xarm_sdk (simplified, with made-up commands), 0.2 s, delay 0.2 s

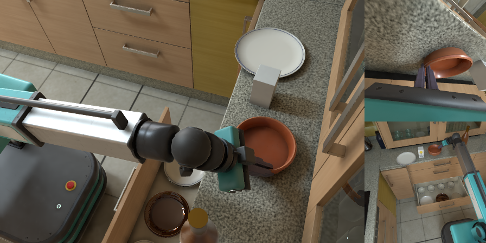R 956 108 720, 55 37 -75, -38 91 17, 5. Camera 925 -249 1457, -24 48 -84, 93 36 -6
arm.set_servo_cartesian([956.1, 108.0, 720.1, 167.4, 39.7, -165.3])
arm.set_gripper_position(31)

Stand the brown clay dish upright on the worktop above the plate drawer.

arm.set_servo_cartesian([955.7, 107.4, 718.6, 166.7, 39.8, -165.8])
arm.set_gripper_position(0)
